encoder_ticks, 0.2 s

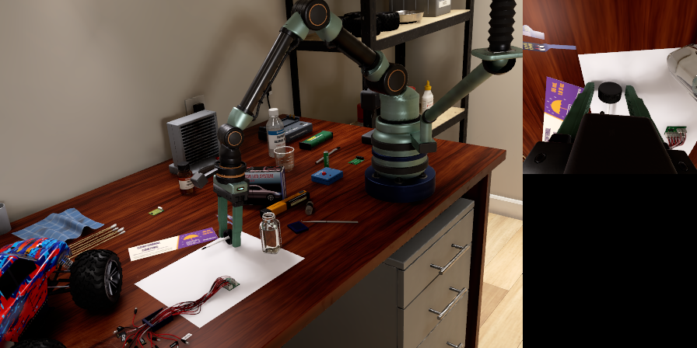R joints -25 44 97 31 171, 434 199 17, 13 6 -99, -55 83 -2, 46. Camera 330 1214 579, 2 -92 -38, -99 2 -10
1768,2543,3152,2405,3992,46

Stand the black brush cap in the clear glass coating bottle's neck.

1768,2523,3193,2349,3986,46
